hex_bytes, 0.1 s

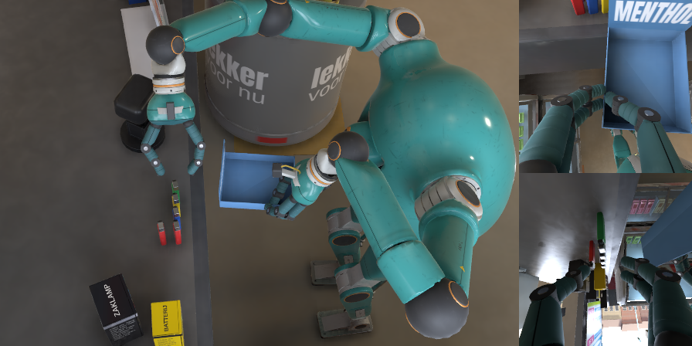R -94 1041 633, 10 72 -69, 99 -1 13, 43, tips 0 -31 145, 12 30 147, -12 30 147. L 105 1099 589, -47 88 1, 4 1 100, 0, tips 0 6 144, 12 -8 146, -12 -7 146. Camera 1163, 6 86 51, 100 -7 0

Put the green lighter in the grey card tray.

81A7EE8227FD7EE7F3A64800800800800800800800800800800800800800800800FFF800800800800800800800800800
